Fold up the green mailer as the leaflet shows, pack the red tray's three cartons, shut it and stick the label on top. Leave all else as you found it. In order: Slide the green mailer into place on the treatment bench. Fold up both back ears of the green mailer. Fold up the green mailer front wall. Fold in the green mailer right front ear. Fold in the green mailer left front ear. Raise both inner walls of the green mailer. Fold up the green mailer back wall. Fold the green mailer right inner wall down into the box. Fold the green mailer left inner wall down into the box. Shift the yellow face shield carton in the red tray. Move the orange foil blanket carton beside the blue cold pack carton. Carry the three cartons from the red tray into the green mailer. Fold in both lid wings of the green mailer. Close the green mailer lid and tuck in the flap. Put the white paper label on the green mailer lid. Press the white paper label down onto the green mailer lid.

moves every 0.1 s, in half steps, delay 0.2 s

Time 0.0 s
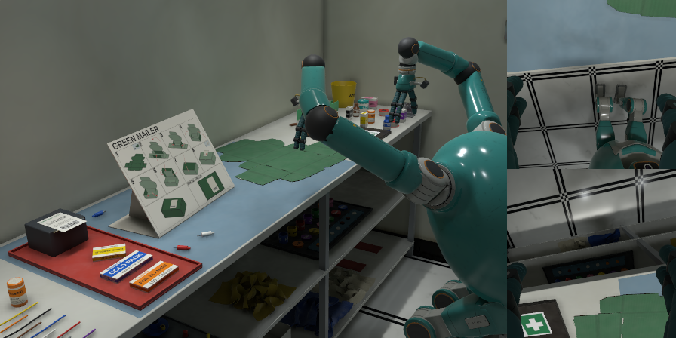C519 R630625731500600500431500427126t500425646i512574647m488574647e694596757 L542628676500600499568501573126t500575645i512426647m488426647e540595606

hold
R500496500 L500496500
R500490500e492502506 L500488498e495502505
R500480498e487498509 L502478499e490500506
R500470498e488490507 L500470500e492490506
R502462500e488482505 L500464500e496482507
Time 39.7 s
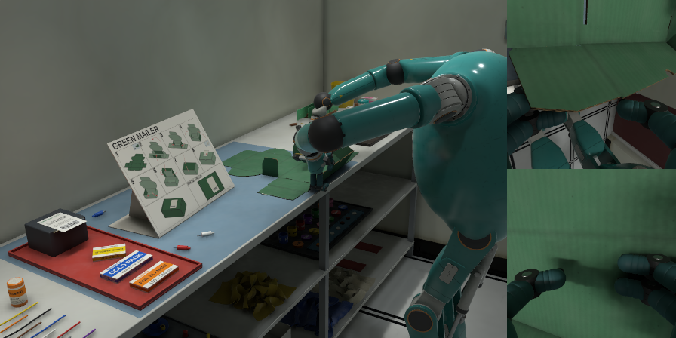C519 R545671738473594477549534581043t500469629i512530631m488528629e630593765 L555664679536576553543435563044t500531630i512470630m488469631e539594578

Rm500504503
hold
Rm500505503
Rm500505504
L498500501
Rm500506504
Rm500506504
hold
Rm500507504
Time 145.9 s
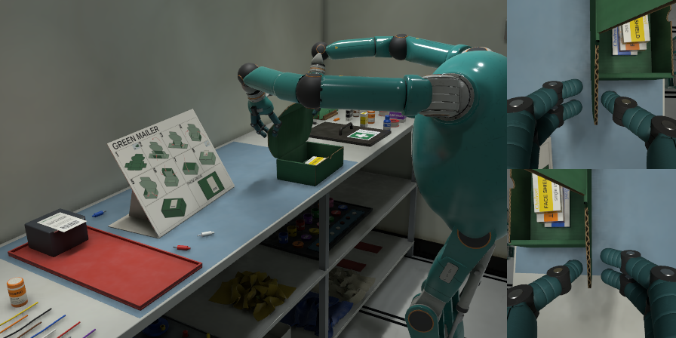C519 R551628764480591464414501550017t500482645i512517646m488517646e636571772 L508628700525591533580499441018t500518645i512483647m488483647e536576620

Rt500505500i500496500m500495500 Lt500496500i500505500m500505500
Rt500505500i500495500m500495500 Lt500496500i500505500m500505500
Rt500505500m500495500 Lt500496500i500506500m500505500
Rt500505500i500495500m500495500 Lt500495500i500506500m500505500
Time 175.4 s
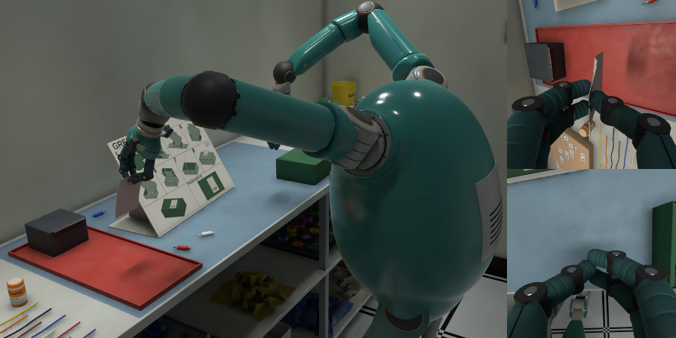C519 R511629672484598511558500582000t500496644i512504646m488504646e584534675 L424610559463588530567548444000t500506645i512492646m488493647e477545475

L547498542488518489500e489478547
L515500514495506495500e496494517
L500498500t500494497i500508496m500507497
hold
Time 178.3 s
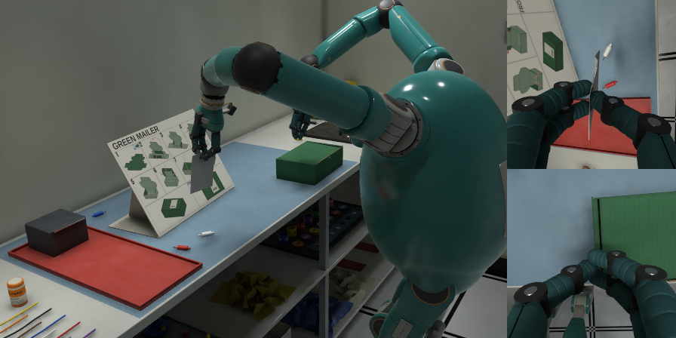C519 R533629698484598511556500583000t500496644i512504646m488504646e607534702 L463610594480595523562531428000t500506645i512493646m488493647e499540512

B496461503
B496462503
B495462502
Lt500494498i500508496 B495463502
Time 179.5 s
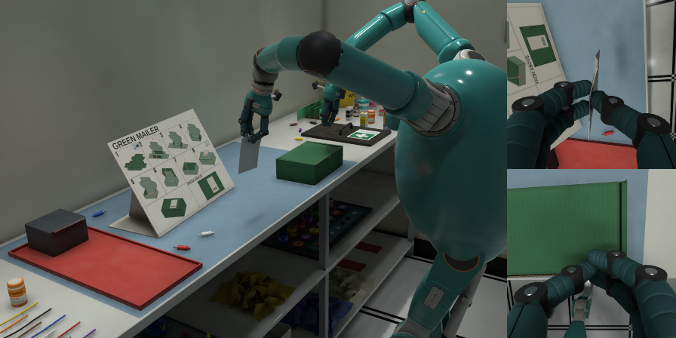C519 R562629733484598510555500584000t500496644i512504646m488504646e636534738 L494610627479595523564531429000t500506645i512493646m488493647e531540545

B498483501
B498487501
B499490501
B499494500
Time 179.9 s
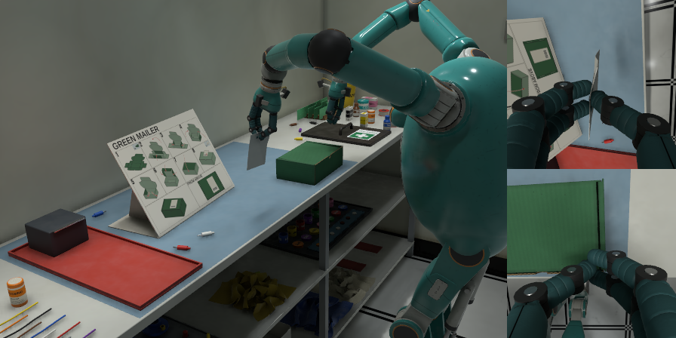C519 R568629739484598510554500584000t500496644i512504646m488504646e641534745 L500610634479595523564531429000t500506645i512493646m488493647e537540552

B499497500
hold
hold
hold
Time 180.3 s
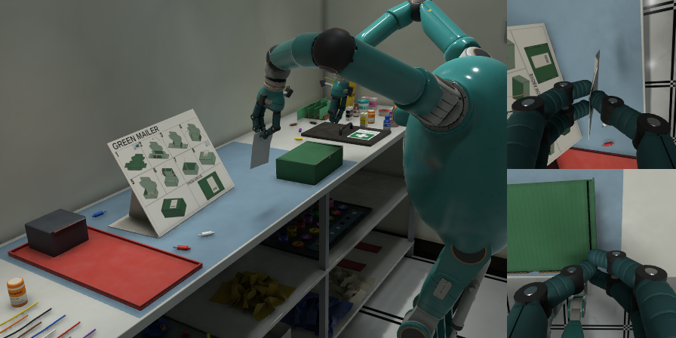C519 R570629741484598510554500584000t500496644i512504646m488504646e643534747 L502610636479595523564531429000t500506645i512493646m488493647e540540554

hold
R457504535486496513500 L542514564510494511500
R415508568475492525500 L583528625517488523500
R422510574475492525500 L599536652521488526500e482464623
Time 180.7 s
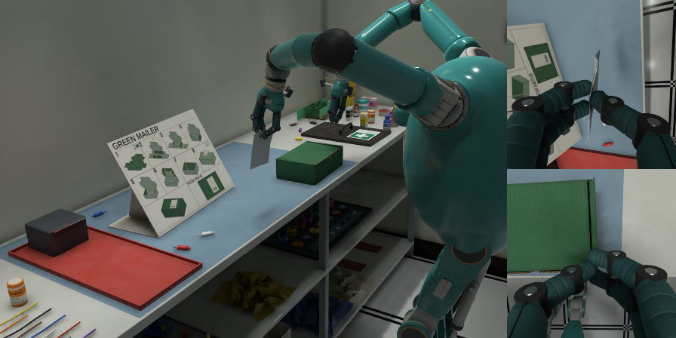C519 R569629741484598510554500584000t500496644i512504646m488504646e643534747 L502610636479595523564531429000t500506645i512493646m488493647e540540554

R448506553483496519500 L596532647523488524500
R473500526493498511500 L593530634523488522500
L587530622521488522500
R498500500500500502500 L579528616520490519500e519518659
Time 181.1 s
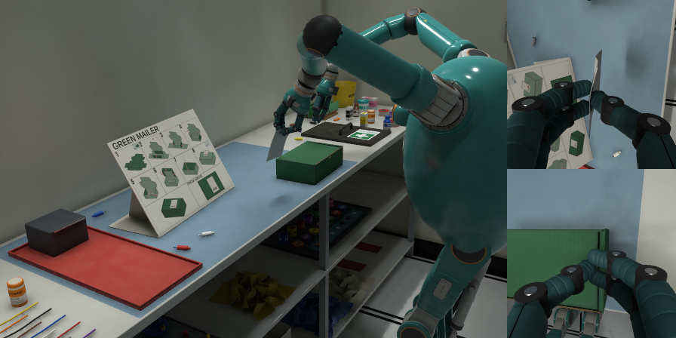C519 R554631754469595493549522585000t500496644i512504646m488504646e642547754 L520616666460586533562551440000t500506645i512493646m488493647e536534579

L573526613518490519500e531524650
L568524601517490516500e541532636
L563520589517492516500e548534617
L555520579513494514500e550536599
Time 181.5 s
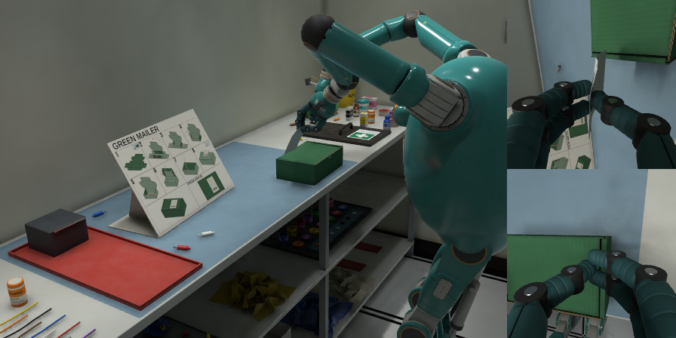C519 R553631754467594492548524585000t500496644i512504646m488504646e642549755 L537622692445573540556568453000t500506645i512493646m488493647e540537614

L548518572512494511500e551536585
R500500500 L541516561510494511500
L536516554508496510500
L528510544506498508500
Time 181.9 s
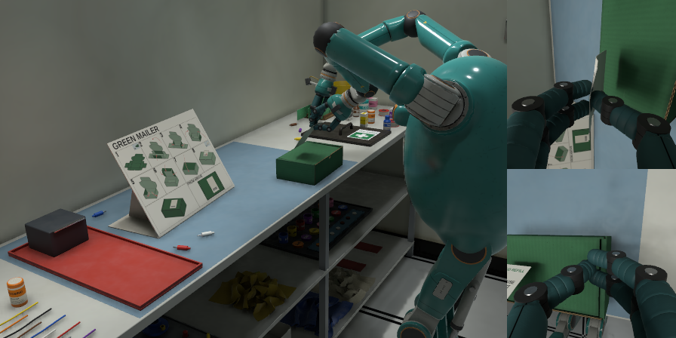C519 R553631754467594492548524585000t500496644i512504646m488504646e642548754 L549626710435562544551578464000t500506645i512493646m488493647e551545636

L523508532507498506500
L513506522
L509504515501500502500
hold
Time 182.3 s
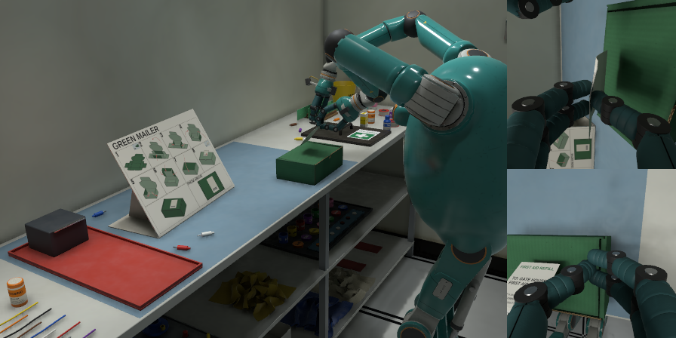C519 R553631754467594492548524585000t500496644i512504646m488504646e642549754 L555628720430556545546583469000t500506645i512493646m488493647e559551647

hold
hold
hold
hold
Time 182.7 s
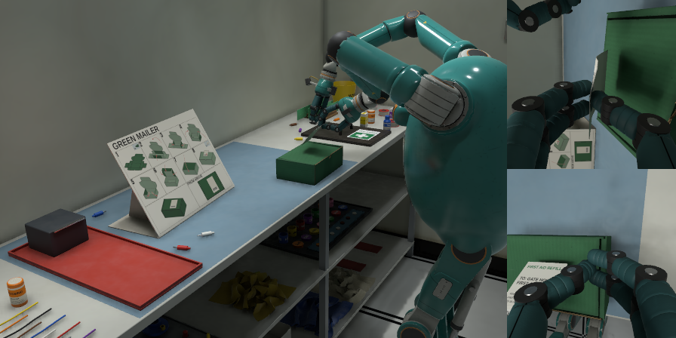C519 R553631754467594492548524585000t500496644i512504646m488504646e642549754 L556629722430555545546584470000t500506645i512493646m488493647e561552649

R480514464502502482500 L497518497503500505500
R460526428504504466500 L495538495506500510500
R453532421504504466500e387506439 L494548492508500510500
R461534433503502472500e407514444 L496546493506500508500
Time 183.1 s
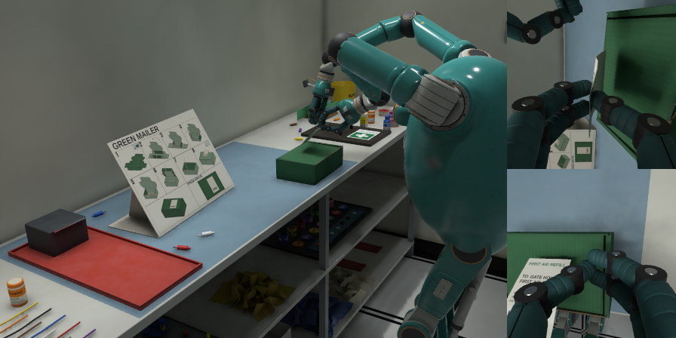C519 R551633749475597493550519584000t500496644i512504646m488504646e638548753 L556631722428552546543585471000t500506645i512493646m488493647e561553649

R475536451502502482500 L506544493504500507500
R484540463 L512548493504500507500
R488538474500500498500 L512540495
R491542479 L510536494501500502500
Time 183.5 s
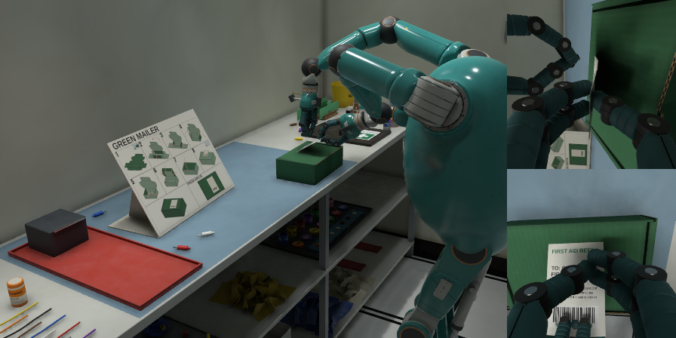C519 R544641736493600496554507584000t500496644i512504646m488504646e617552741 L556641720425546549538589475000t500506645i512493646m488493647e562561653

R495540488 L505526495501500502500
R499536496 L503518497501500502500
R502528499 L502510500
R502518499 L500506502
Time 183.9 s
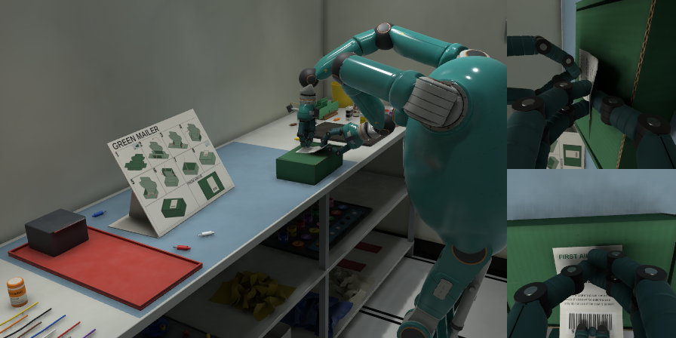C519 R542649732494600496554507584000t500496644i512504646m488504646e613556739 L558648719424543549536590476000t500506645i512493646m488493647e565568656

R500516498
R500516498
Rt500510495i500493497m500493497
Rt500520488i500486492m500485492
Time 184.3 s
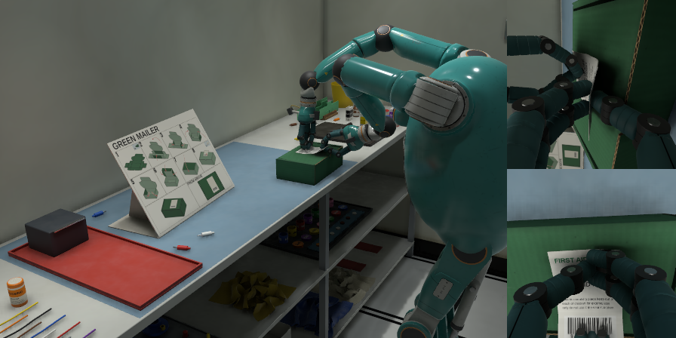C519 R542651733493600496554507584000t500496644i512503645m488503645e612558739 L558649719424542550535591477000t500506645i512493646m488493647e565569656

Rt500524484i500482490m500481490
hold
R502512500500500500500t500522486 L498498500t500496498i500506497m500505498
R500514498t500521487 L498488500t500499499i500502499m500502499
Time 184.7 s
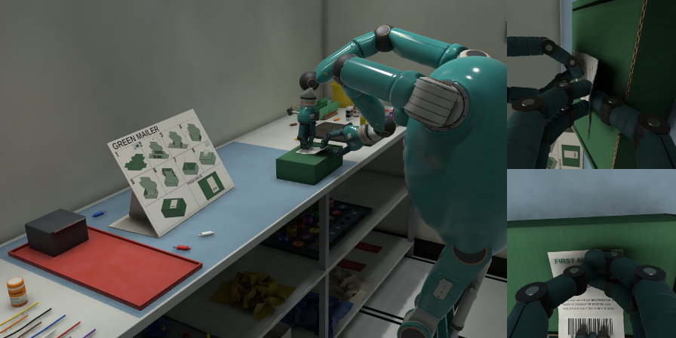C519 R542651732493600496554507584000t500499642i512501644m488501644e612558739 L558649719424543549536590477000t500506645i512493646m488493647e565569656

L500480500t500501500i500499500m500499500
R500516500 L500480500t500502500i500497500m500498500
L502484499t500502499i500496500m500496500
L505490497t500502499i500495500m500495500
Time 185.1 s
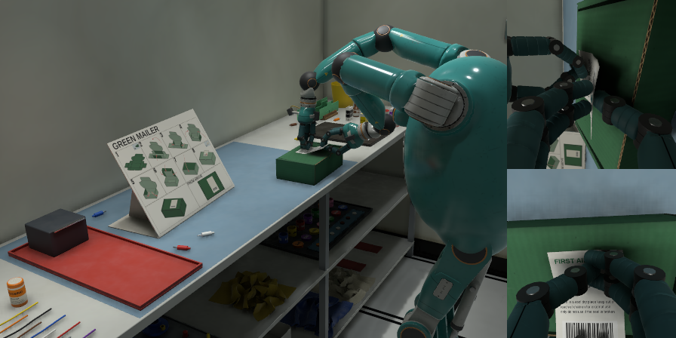C519 R542651732493600496554507584000t500500642i512501644m488500644e612558739 L558647719424543549536590477000t500509646i512493646m488493647e565568656

L507496496t500509498i500490500m500489500
Lt500508498i500492501m500491500
L507498496t500506497i500494501
hold
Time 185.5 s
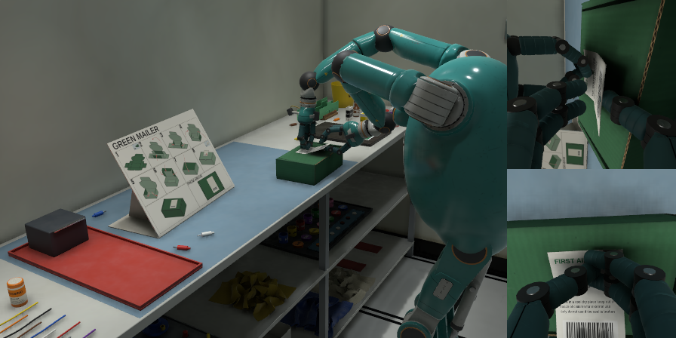C519 R542651732493600496554507584000t500500642i512501644m488500644e612558739 L558645719424542549535591477017t500520647i512485646m488485647e565566655

hold
R502518500 Lt500497498
L509498496t500496498
Lt500495499
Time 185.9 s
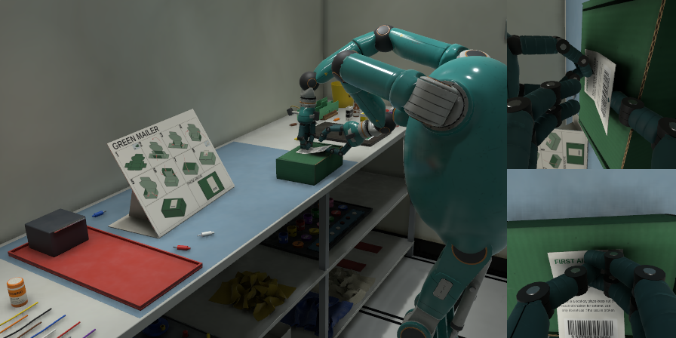C519 R542651732493600496554507584000t500500642i512501644m488500644e612558739 L558645719424542549535591477027t500525645i512482646m488481647e565566655

Lt500494499
Lt500494499
hold
Lt500496499
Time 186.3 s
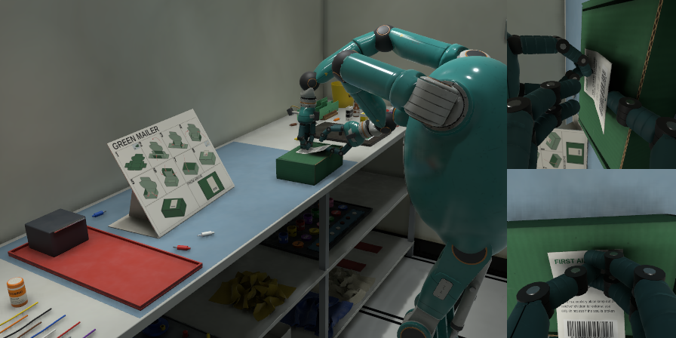C519 R542651732493600496554507584000t500500642i512501644m488500644e612558739 L558645719424542549535591477023t500522645i512482646m488481647e565566655

hold
L504500499
hold
hold
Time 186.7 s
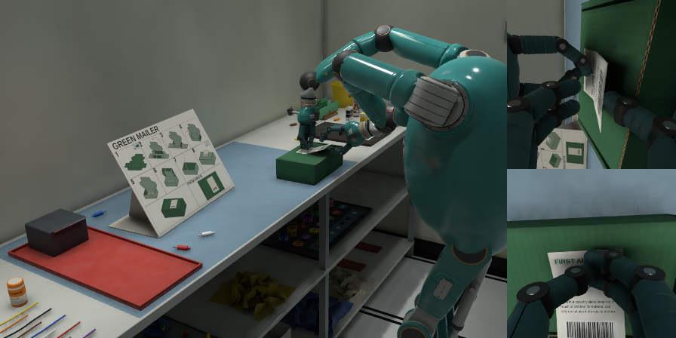C519 R542651732493600496554507584000t500500642i512501644m488500644e612558739 L559645718424542549535591477021t500519645i512482646m488481647e565566655

hold
L504498501
hold
Lt500499500
hold
L502500500
hold
Lt500500499
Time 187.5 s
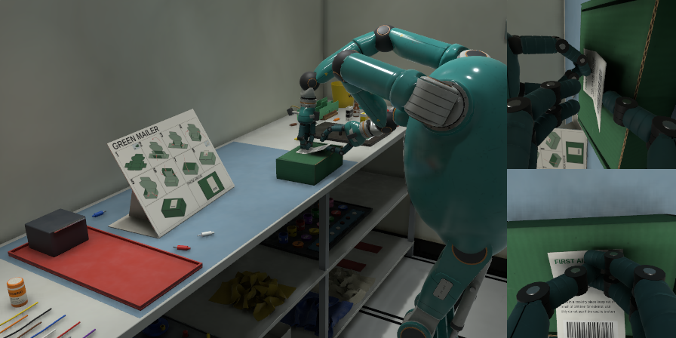C519 R542651732493600496554507584000t500500642i512501644m488500644e612558739 L559645718424542549535591477021t500519645i512482646m488481647e565566655

hold
Lt500501500
Lt500501501
hold
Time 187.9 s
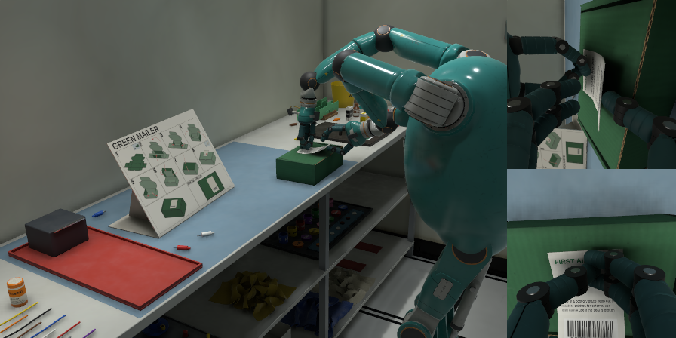C519 R542651732493600496554507584000t500500642i512501644m488500644e612558739 L560645718424542549535591477021t500519645i512482646m488481647e565566655

hold
R502516500 L509498490503498495500t500501500i500498500m500499500
R502514500 L517496480507494487500t500504500i500495500m500496500
R502510500 L516492475508492483500t500505500i500495500m500495500
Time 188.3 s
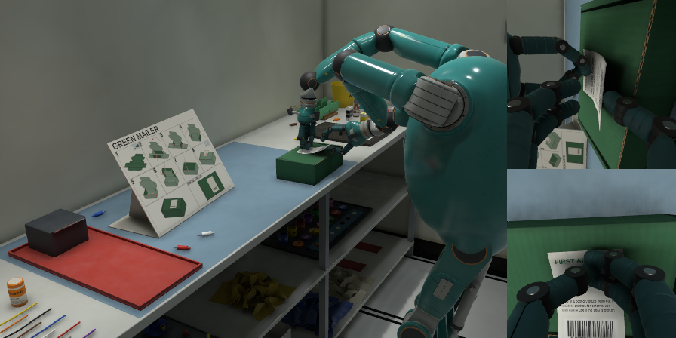C519 R542651732493600496554507584000t500500642i512501644m488500644e612558739 L560645718424543549536590477022t500520646i512482647m488481647e565566655

R502506500 L509490471509490482500
R502492499 L492480459507486479500
R507480496 L471470441506482477500
R528482480 L446458419506478475500
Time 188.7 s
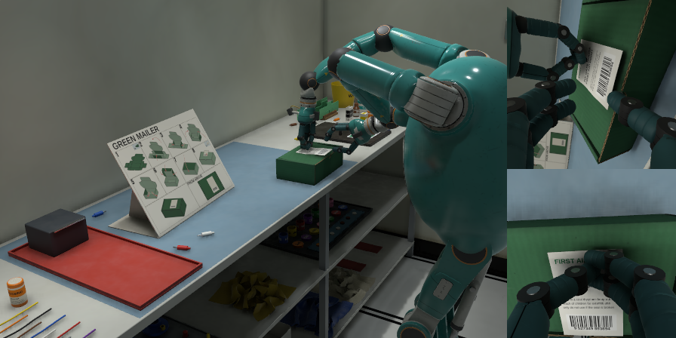C519 R542651732493600496554507584000t500500642i512501644m488500644e612558739 L563643711427549547549586486031t500525646i512477647m488477647e562564653

R547496468e524462504 L425450401507474471500
R537518476 L408442389506470468500
R515528489 L400440385503470470500
R505528497 L432464424501482480500
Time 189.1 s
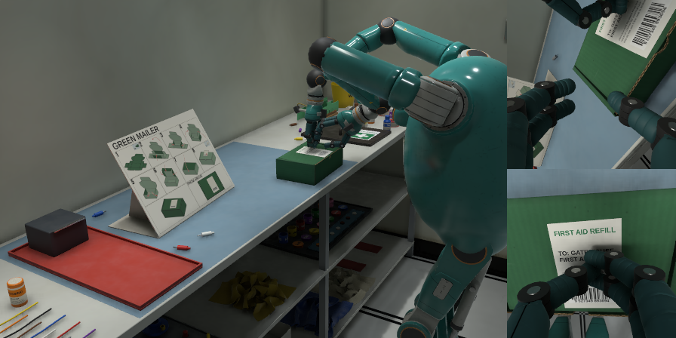C519 R549648728493600497554507584000t500500642i512501644m488500644e616552740 L550633692431562538567575500032t500525646i512476647m488476647e546554637

R500508500 L474488473500492492500
R502494500
R507480498
R525480481
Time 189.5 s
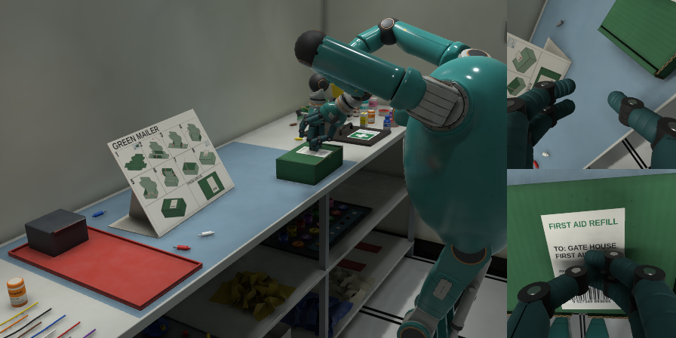C519 R550651727493600496554507584000t500501642i512501644m488500644e616552740 L539626679435570531575565510032t500525646i512476647m488476647e535546613

R547492466
R542516473
R517532490
R502528499
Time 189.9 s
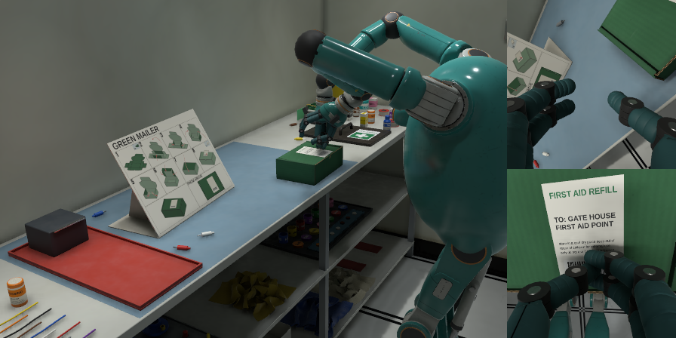C519 R557649723493600497554507584000t500501642i512501644m488500644e619547741 L539626679435570530575566510032t500525646i512476647m488476647e535546613

R500512500
hold
hold
R501472502
R504434507t500510492i500493495m500493495e528462503
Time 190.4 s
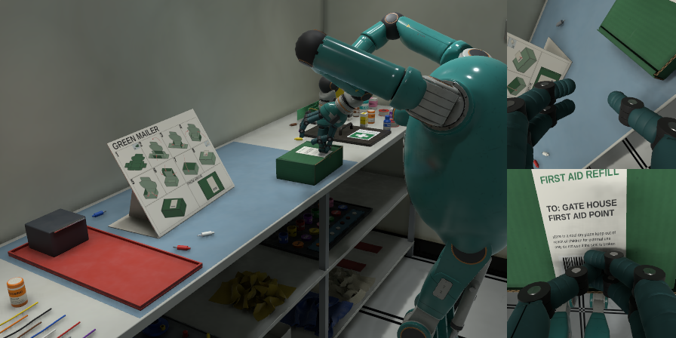C519 R558652722493600496554507584000t500501642i512501644m488499644e619548741 L539626679435570530575566510032t500525646i512476647m488476647e535546614

R507414520499500504500t500490501i500510501m500511501e546452507
R518424535500500508500t500478503i500519502m500523502
R528430562500498516500t500473504i500524503
R538438590498498524500t500478503i500519502m500520502
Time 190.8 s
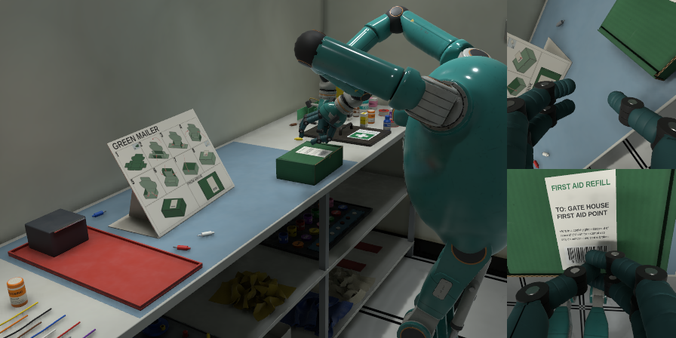C519 R559641724492600496554508584000t500499642i512503644m488502644e625542742 L539626679435570530575566510032t500525646i512476647m488476647e535546614

R548444617498496533500
R554452626499496537500e647518548
R535474583500498525500
R512492528
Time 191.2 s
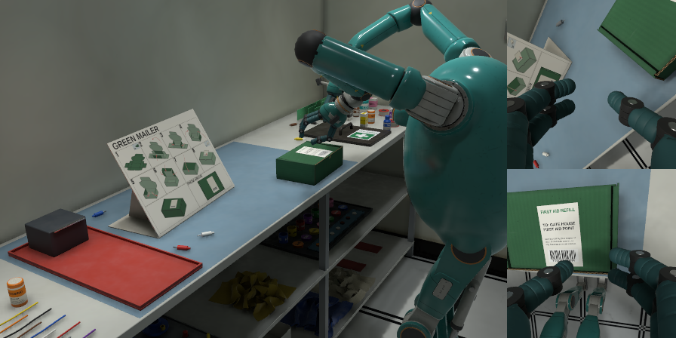C519 R566626743474596495550518584036t500472646i512526647m488526647e649539752 L539627679435570530575566510032t500525646i512476647m488476647e535546614

hold
hold
hold
hold
